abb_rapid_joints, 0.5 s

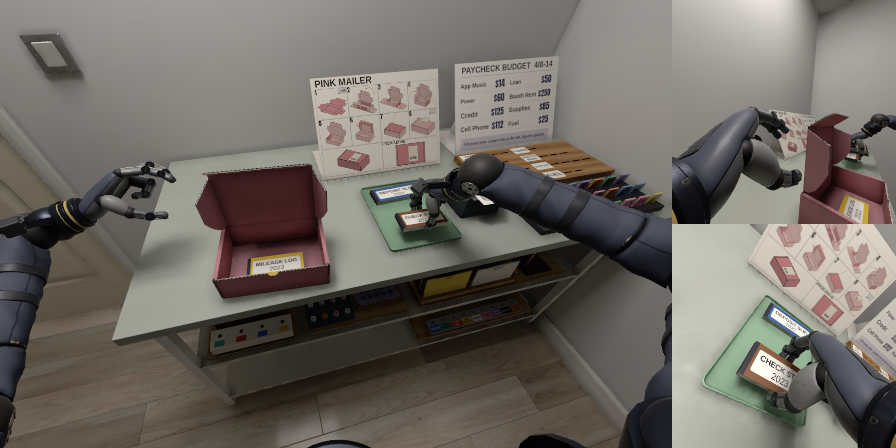R joints 62 64 -65 104 55 -63 42, 580 -330 858, 0 0 -100, 100 0 0, 51, tips 15 14 124, 23 79 125, 7 80 125, -10 41 58, -22 40 53. L joints 43 35 -14 61 130 -74 -41, 623 237 981, -5 -93 -36, -67 30 -68, 59, tips 15 -10 125, 24 -84 126, 6 -84 125, -10 -40 66, -22 -39 60. Torso joints 614. Base. Head -12 45. Camera 130 -17 1329, 70 -14 -70, -20 -98 0
T_ROB_R: MoveAbsJ [61.9,64.4,-65.2,103.8,54.6,-62.6,42.0], vmax, fine, tool0;
T_ROB_R: g_MoveTo 50.7;
T_ROB_R: Set_thumb [15.0,13.6,124.5];
T_ROB_R: Set_index [23.5,79.0,125.2];
T_ROB_R: Set_middle [6.6,79.6,125.0];
T_ROB_R: Set_ring [-9.9,40.8,57.9];
T_ROB_R: Set_little [-21.5,40.2,52.7];
T_ROB_L: MoveAbsJ [42.7,35.0,-14.5,61.0,130.4,-73.5,-40.8], vmax, fine, tool0;
T_ROB_L: g_MoveTo 58.9;
T_ROB_L: Set_thumb [15.1,-9.8,124.6];
T_ROB_L: Set_index [23.9,-83.8,125.7];
T_ROB_L: Set_middle [6.0,-83.5,125.1];
T_ROB_L: Set_ring [-9.8,-40.3,65.8];
T_ROB_L: Set_little [-21.7,-39.0,59.7];
Set_torso [614.4];
Set_base [0.0,0.0,0.0];
Set_head [-11.5,44.6];

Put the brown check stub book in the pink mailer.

T_ROB_R: MoveAbsJ [65.5,60.8,-65.3,120.8,50.0,-78.1,58.5], vmax, fine, tool0;
T_ROB_R: g_MoveTo 36.2;
T_ROB_R: Set_thumb [16.2,34.6,121.4];
T_ROB_R: Set_index [22.5,67.6,123.5];
T_ROB_R: Set_middle [6.4,69.8,123.1];
T_ROB_R: Set_ring [-9.8,43.4,55.6];
T_ROB_R: Set_little [-21.5,41.1,50.8];
T_ROB_L: MoveAbsJ [42.6,35.0,-14.5,60.9,130.4,-73.6,-40.9], vmax, fine, tool0;
T_ROB_L: g_MoveTo 59.1;
T_ROB_L: Set_thumb [15.2,-9.5,124.7];
T_ROB_L: Set_index [23.9,-83.4,125.7];
T_ROB_L: Set_middle [6.0,-83.7,125.1];
T_ROB_L: Set_little [-21.5,-39.0,59.8];
Set_torso [615.4];
Set_base [-0.1,0.0,0.0];
